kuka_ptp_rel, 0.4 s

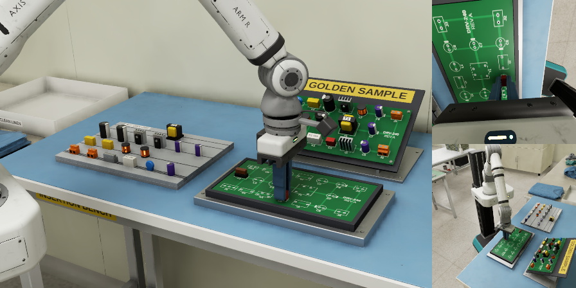R joints 19 44 100 0 36 47, 581 -184 48, -1 0 -100, -91 -40 1, 10. Torso joints 569. Base. Camera -53 -915 553, 51 76 -39, 82 -57 -5

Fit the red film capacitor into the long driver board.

PTP_REL {A1 0.00, A2 -0.02, A3 0.00, A4 -0.09, A5 -0.03, A6 0.09}
GRIP(24.9)
